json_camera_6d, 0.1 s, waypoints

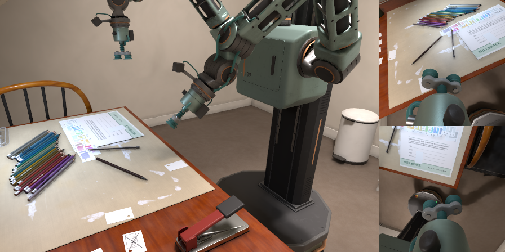R -231 -234 1012, 3 96 27, -85 -12 51, 40. L -47 -4 756, -67 74 9, 4 -9 100, 40. Camera 381, 0 -92 -40
{"right": {"position": [-0.231, -0.234, 1.012], "rotation": [-0.522, 0.244, -0.818, -0.853, -0.116, 0.509], "gripper": 0.040}, "left": {"position": [-0.047, -0.004, 0.756], "rotation": [-0.742, -0.670, -0.025, 0.043, -0.085, 0.995], "gripper": 0.040}}

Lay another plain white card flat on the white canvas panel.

{"right": {"position": [-0.231, -0.234, 1.013], "rotation": [-0.522, 0.243, -0.818, -0.853, -0.117, 0.509], "gripper": 0.040}, "left": {"position": [0.003, 0.025, 0.714], "rotation": [-0.760, -0.650, 0.006, -0.001, 0.011, 1.000], "gripper": 0.040}}
